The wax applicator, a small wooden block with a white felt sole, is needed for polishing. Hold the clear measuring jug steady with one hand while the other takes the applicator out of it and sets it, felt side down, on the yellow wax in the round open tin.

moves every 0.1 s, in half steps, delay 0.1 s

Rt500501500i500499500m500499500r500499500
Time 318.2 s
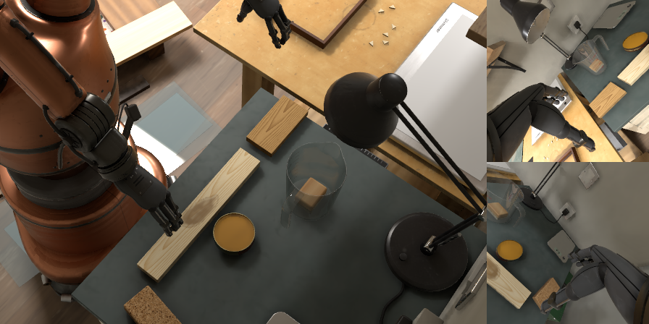C562 R471776379500600500579500439080t513490603i518589604m503590605r489590602e397686427 L517782476500600499421500562081t513510603i518411604m503411605r489410602e452684526

R505506504505500494500t500512501i500488501m500488500r500488500 L502500489
R513514508515500484500t500511501i500486501 L505500474
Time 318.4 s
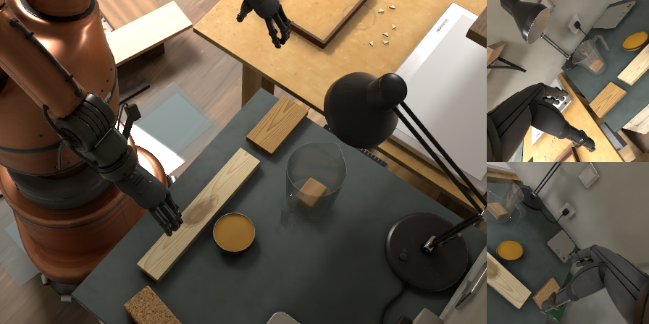C562 R471776379500600500579500439080t513491604i518588605m503589605r489589602e397686427 L517782476500600499421501562081t513510603i518411604m503411605r489410602e452684526

R517522510522500476500t500514500i500487500m500488500r500489500 L507502460
R521526512525500469500t500512500i500489500m500488500r500489500 L510502453
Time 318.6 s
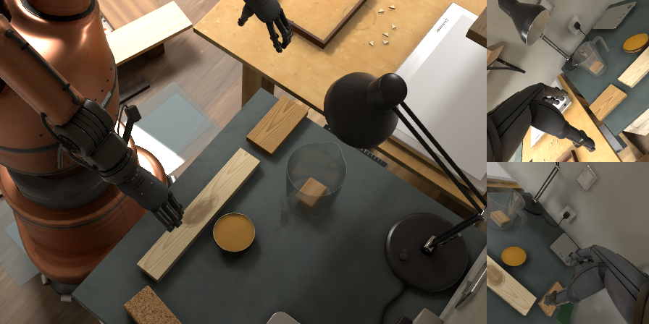C562 R473778380508599507579499439065t513500604i518577605m503579605r489579602e396687423 L518782473500600499421500562081t513510603i518411604m503411605r489410602e453684523

R524528515525502467500t500513500i500488500m500488500r500488500 L511502452
R530532517525506464500t500506500i500495500m500489500r500489500 L512502449501500502500
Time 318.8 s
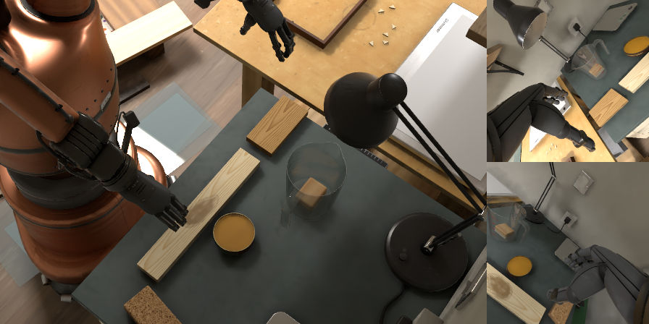C562 R477782382522596519578494438047t513509604i518568605m503570605r490571602e390691409 L519783466500600499421500562081t513510603i518411604m503411605r489410602e455685516

R536540521527510460500t500505500i500495500m500495500r500495500 L513504443
R540542520528516457500t500503500m500497500r500496500 L516506438
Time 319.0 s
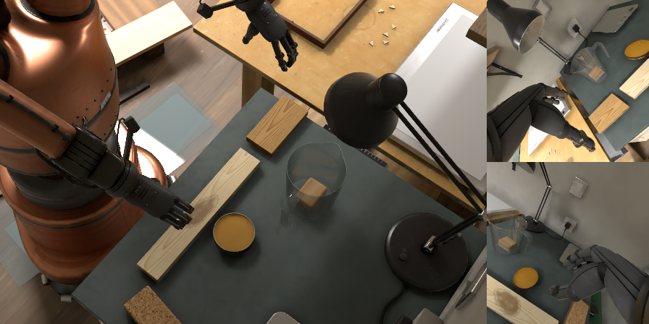C562 R481786385537589527575489434040t513512604i518566605m503565605r490566602e388698399 L521783460499600500421499562081t513510603i518411604m503411605r489410602e456686511

R542546523527520453500t500505500i500496500r500498500 L517506435
R545548527524524452500t500499500i500499500 L517504435
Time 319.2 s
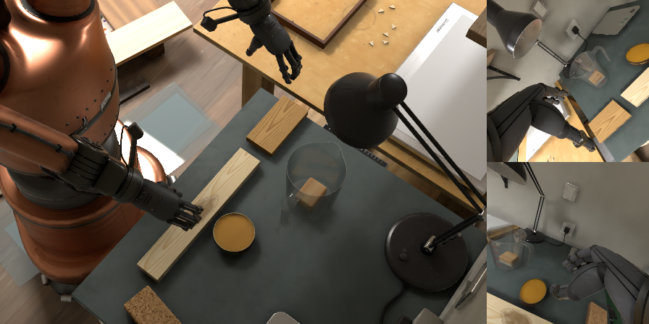C562 R487791387554578532567484427036t513515604i518563605m503564605r490564602e388707390 L522784452499600500421499562081t513510603i518411604m503411605r489410602e458688505

R547548527521530454500t500504499i500497499m500498499 L518504434500500500500
R549548526516534458500t500501500i500501500m500499500 L519508436
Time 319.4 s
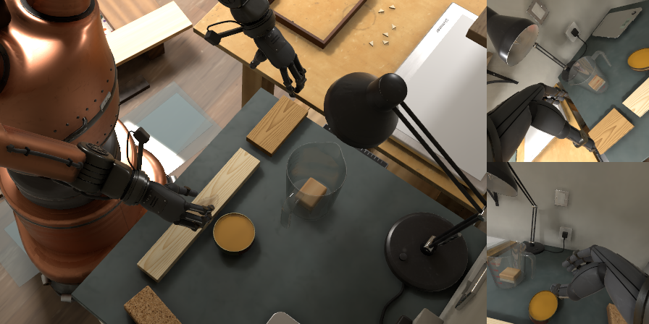C562 R491794389566568532559481421036t513515604i518563605m503564605r490564602e390713386 L524784447499600500421499562081t513510603i518411604m503411605r489410602e458689502

R548550524516538461500t500501500i500501500 L521510437503500500500
R548548524513542463500 L521508437
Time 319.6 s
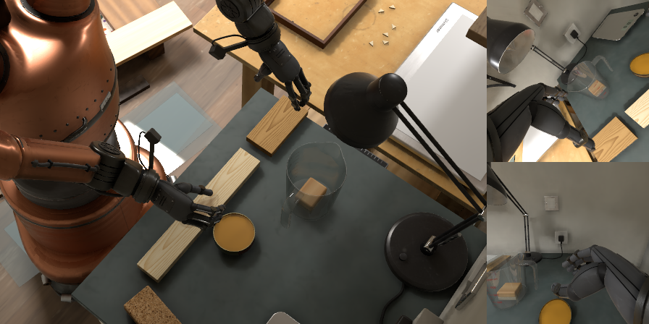C562 R497799392579555526544478413033t513516604i518562605m503563605r490564602e396724382 L526786440498600501421498562081t513510603i518411604m503411605r489410602e460691495

R548546524511544464500t500499500 L522508436
R549544526509546468500 L523512438500500500500
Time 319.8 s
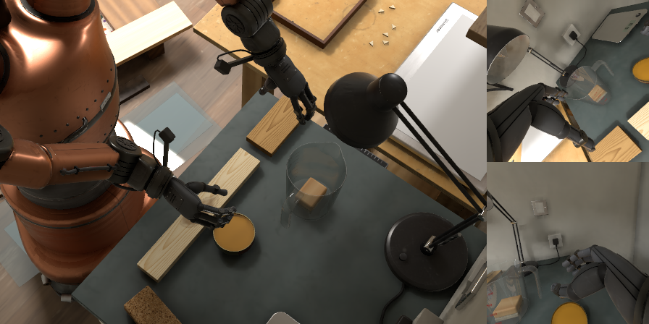C562 R504805394591540512522478405034t513516604i518563605m503563605r490564602e409742383 L529787431498600502421497562081t513510603i518411604m503411605r489410602e462696487

R548544524509550471500 L525516439
R550540523507550472500 L527518443501500502500
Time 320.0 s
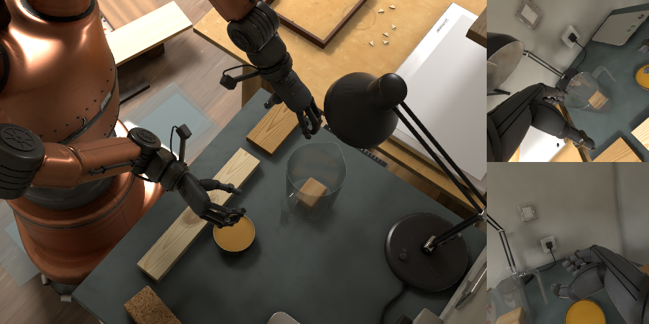C562 R508809396595532500507480402035t513516604i518563605m503563605r490564602e414748385 L531788426498600502421497562081t513510603i518411604m503411605r489410602e463698484

R548538521507550475500 L530520443501500502500
R542534519504546479500 L528520454
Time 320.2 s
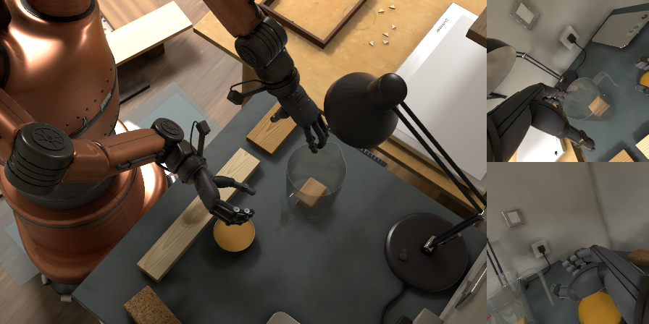C562 R513813397596523483486483402035t513515604i518563605m503563605r490564602e422760392 L534790419497600503421496562081t513510603i518411604m503411605r489410602e465703479

R532528516504538485500 L526518468500500500500
R518514511503524490500 L516512481500500500500
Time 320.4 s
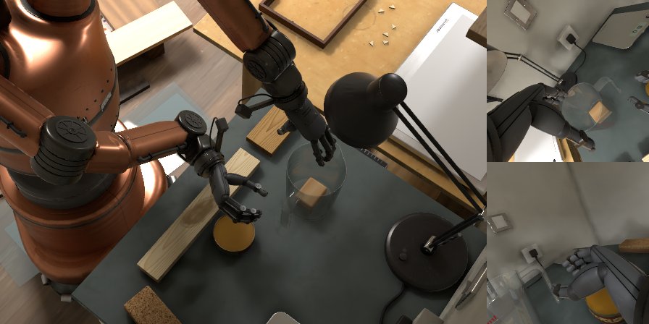C562 R517817398593517467469486406035t513515604i518563605m503563605r490564602e429770402 L537793415496600503421495562081t513510603i518411604m503411605r489410602e467708475

R506504505
L499498498
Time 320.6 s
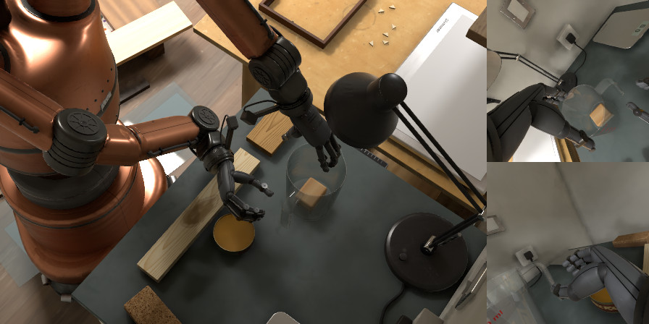C562 R519818399591515461462488408035t513515604i518563605m503563605r490564602e432775408 L538794413496600503421495561081t513510603i518411604m503411605r489410602e469712473

R499498498500500500500
hold
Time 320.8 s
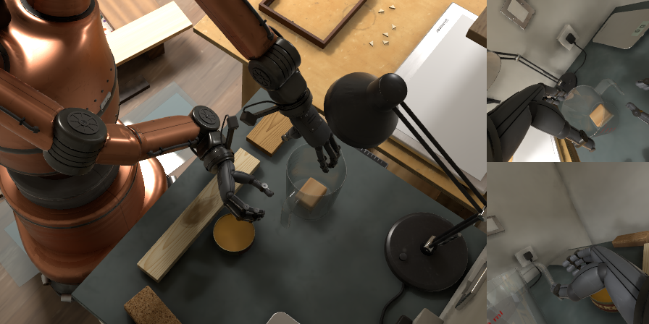C562 R519818399591515460462488408035t513515604i518563605m503563605r490564602e433775409 L538794413496600503421495561081t513510603i518411604m503411605r489410602e469712473

hold
hold
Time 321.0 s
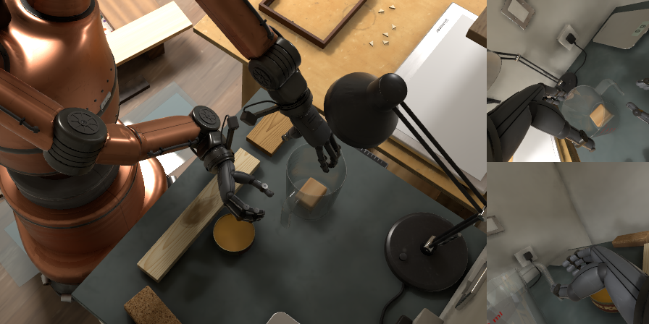C562 R519818399591515460462488408035t513515604i518563605m503563605r490564602e433775409 L538794413496600503421495561081t513510603i518411604m503411605r489410602e469712473

L498498501
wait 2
R527502490497510502500t500505500i500495500m500495500r500495500
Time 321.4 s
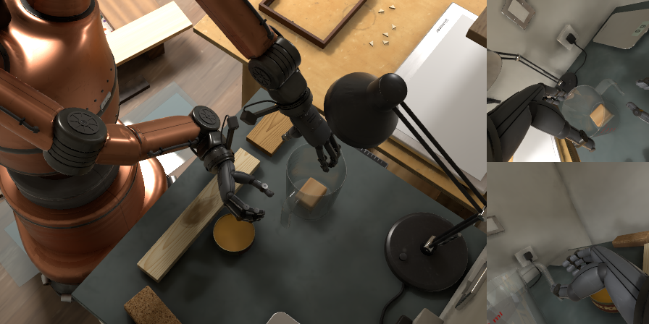C562 R519818399591515460462488408035t513515604i518563605m503563605r490564602e433775409 L538794413496600503421495561081t513510603i518411604m503411605r489410602e469712473

R553504478492518503500
R552504479492512503500i500495500m500495500r500495500
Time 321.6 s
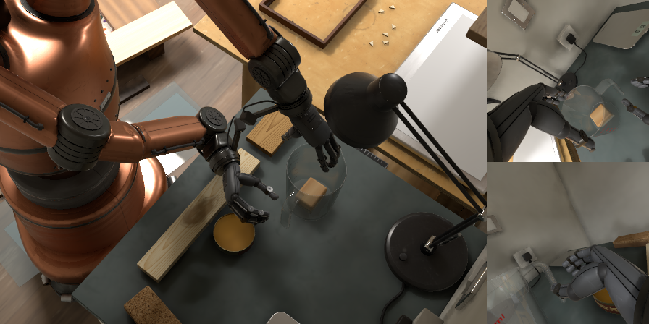C562 R523819397588515456458486411031t513517604i518561605m503561605r490561602e434776412 L538794413496600503421495561081t513510603i518411604m503411605r489410602e469712473

R538502484497504502500t500504500i500495500m500495500r500494500
R520500490i500495500m500495500r500494500
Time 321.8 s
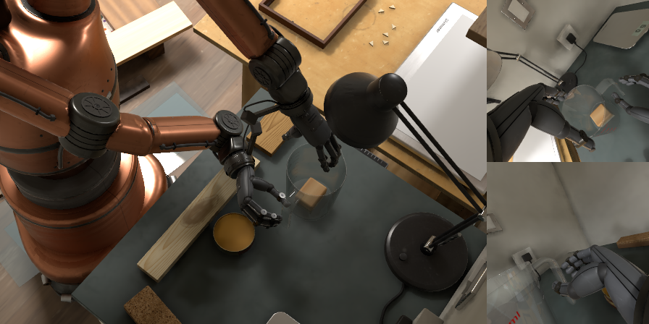C562 R529819394587515452455483413024t513520604i518557605m503557605r490557602e437781422 L538794413496600503421495561081t513510603i518411604m503411605r489410602e469712473

Rt500504500i500495500m500495500r500494500
Rt500504500i500495500m500495500r500494500 L500498500
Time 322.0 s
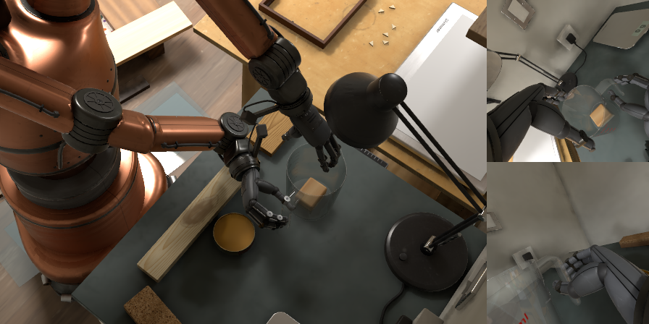C562 R530819393586515452454483413020t513522604i518555605m503554605r490554602e438781423 L538794413496600503421495561081t513510603i518411604m503411605r489410602e469712473

Rt500504500i500495500m500495500r500494500
Rt500504500i500499500m500494500r500494500
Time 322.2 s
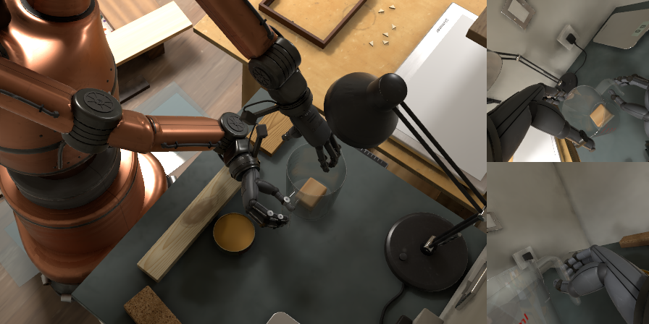C562 R530819394586515452455483413015t513524604i518553606m503551606r490551603e438781423 L538794413496600503421495561081t513510603i518411604m503411605r489410602e469712473

Rt500504500i500501500m500494500r500494500
R498498501t500504500m500494500r500494500
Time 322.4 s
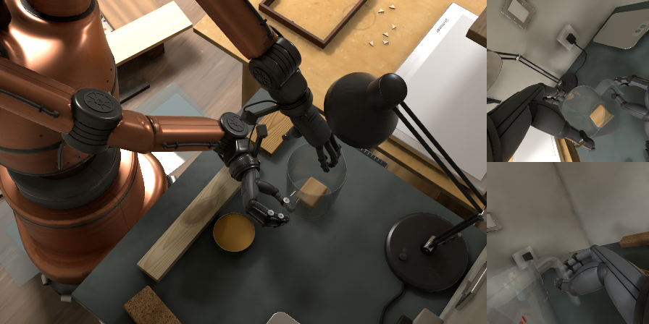C562 R530819393586515452455483413010t513527604i518552606m503548606r489546603e438781423 L538794413496600503421495561081t513510603i518411604m503411605r489410602e469712473

Rt500504500m500499499
R498498501t500501500i500498500m500498499r500498499
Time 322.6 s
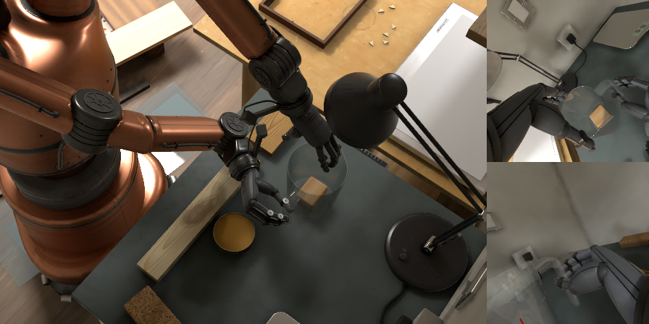C562 R530819394587515452455483412009t513528605i518553606m503546606r489544603e438781423 L538794413496600503421495561081t513510603i518411604m503411605r489410602e469712473

Rt500506498i500495499m500497498
Rt501511496i500492498m500495498
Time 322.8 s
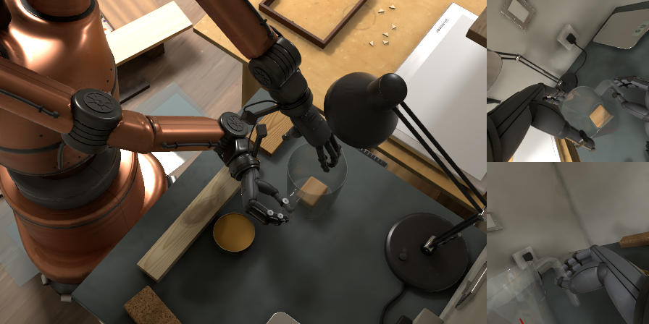C562 R530819394587515452455483412009t513528605i518552606m503547606r489543602e438781423 L538794413496600503421495561081t513510603i518411604m503411605r489410602e469712473

Rt501514495i500492497m500494497r500498499
Lt500491501i501493497m500489497r499489496
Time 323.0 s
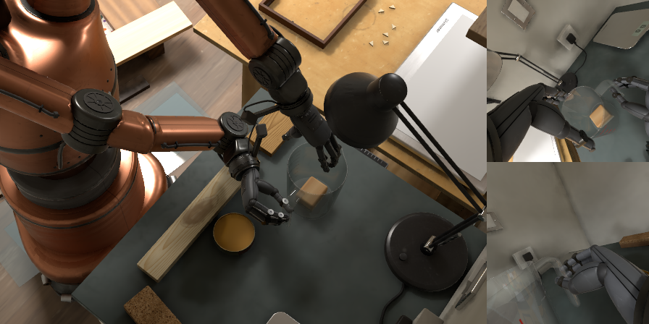C562 R530819394587515452455483412006t513529604i518549605m503546606r489543602e438781423 L538794413496600503421495561081t513510603i518411604m503411605r489410602e469712473

Rm501494498 Lt498484502
Rt501514495i499494498 Lt499470503m500491498r499491496
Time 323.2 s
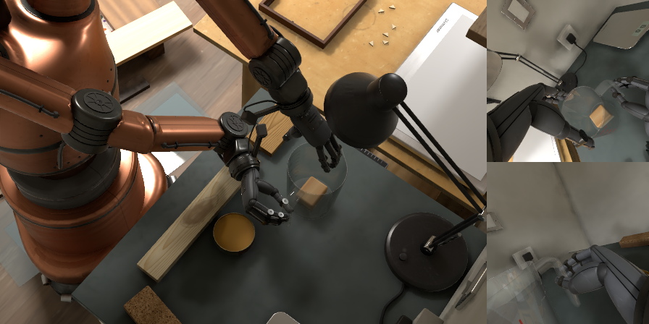C562 R529819394586515452455483413005t513529604i518549605m503546605r489542602e438781423 L538794413496600503421495561081t513506604i518408603m503405604r489404600e469712473

Lt499474501i501494497m500495499
Lt500477499i500494497m500496499
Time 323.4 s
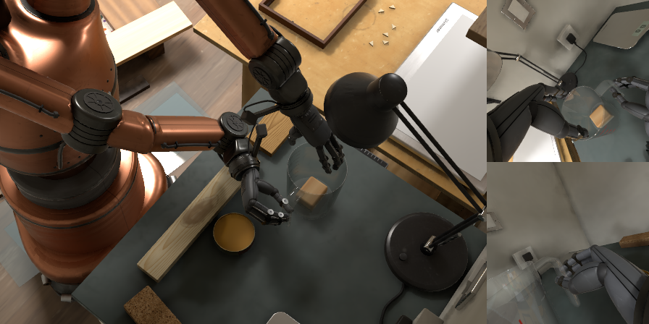C562 R529819394586515452455483413005t513529604i518549605m503546606r489542602e438781423 L538794413496600503421495561070t511485607i519405602m503399603r488399598e469712473

Lt501482498i500494497
Li500496498m500498500
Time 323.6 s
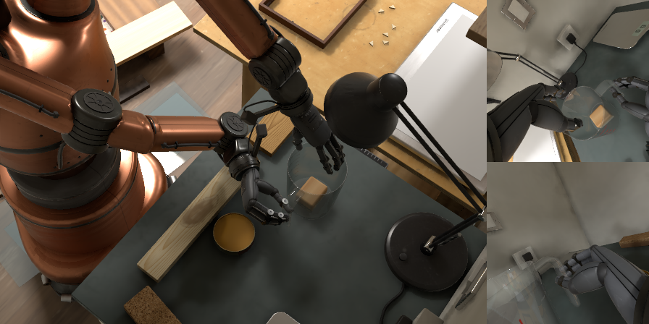C562 R529819394586515452455483413005t513529604i517549605m504546606r489542602e438781423 L538794413496600503421495561064t511476606i519402600m503397602r488399598e469712473

hold
hold
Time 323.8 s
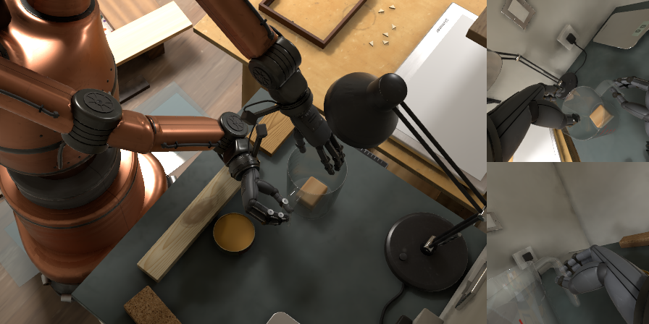C562 R529819394586515452455483413005t513529604i517549605m504546606r489542602e438781423 L538794413496600503421495561058t512468605i519399599m503396602r488399598e469712473

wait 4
L497498500
hold
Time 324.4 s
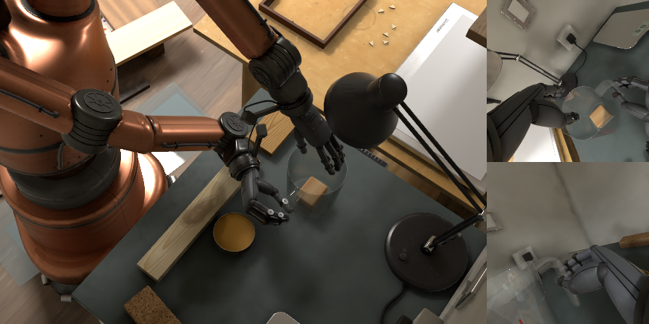C562 R529819394586515452455483413005t513529604i517549605m504546606r489542602e438781423 L538794413496600503421495561057t512467605i519399599m503396602r488399598e469712473

hold
L498500501
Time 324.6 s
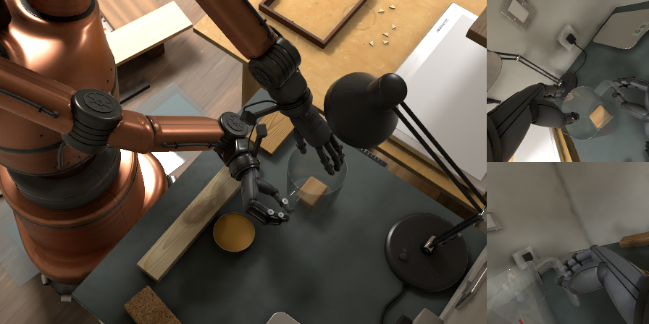C562 R529819394586515452455483413005t513529604i517549605m504546606r489542602e438781423 L538794413496600503421495561057t512467605i519399599m503396602r488399598e469712473

hold
L498512501502500503500
L498536504506502508500
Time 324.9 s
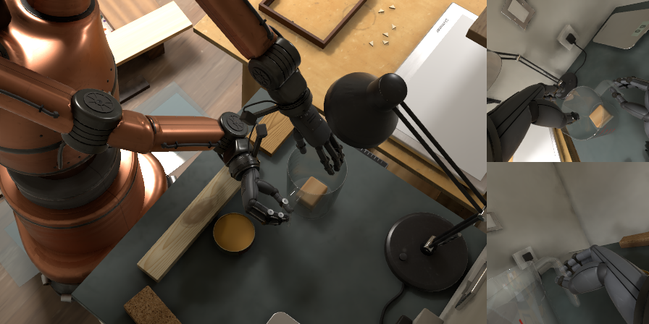C562 R529819394586515452455483413005t513529604i517549605m504546606r489542602e438781423 L538794413496600503421495561057t512467605i519399599m503396602r488399598e469712473

L500564503508502511500
L501584502512500513500
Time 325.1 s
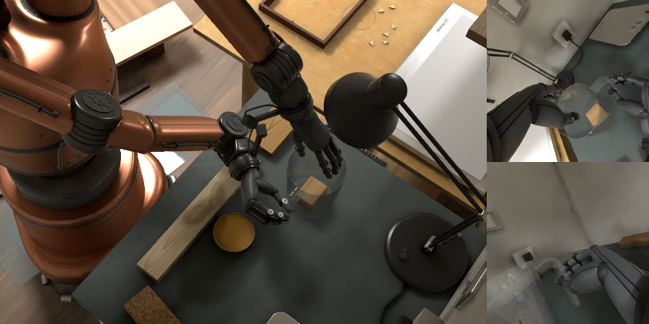C562 R529819394586515452455483413005t513529604i517549605m504546606r489542602e438781423 L538799414492600506422490562057t512467605i519399599m503396602r488399598e470714472

L502592499515500516500
L502592499516500521500
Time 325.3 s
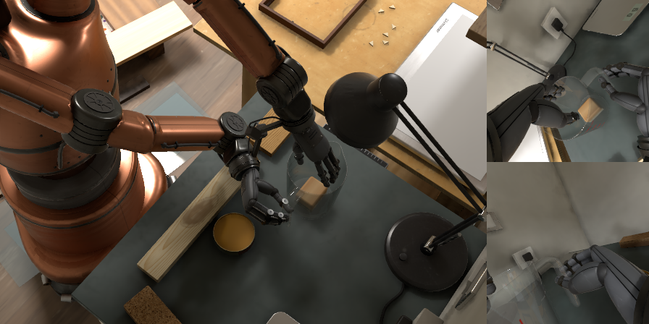C562 R529819394586515452455483413005t513529604i517549605m504546606r489542602e438781423 L538809414487599511423483561057t512467605i519399599m503396602r488399598e473721470

L502586499513500518500
L502572499508502511500
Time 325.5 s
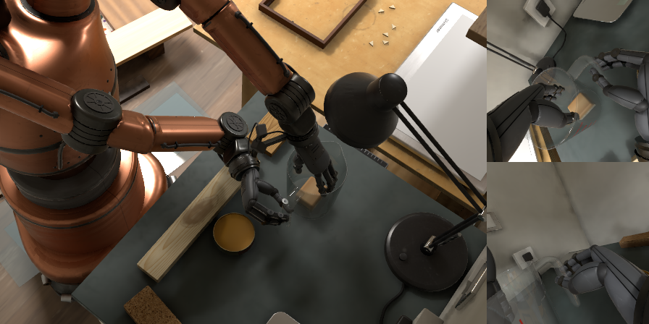C562 R529819394586515452455483413005t513529604i517549605m504546606r489542602e438781423 L538819414479596517424473560057t512467605i519399599m503396602r488399598e476731467

Rt500514495m500493497 L500556500504500505500
L500540500501500502500
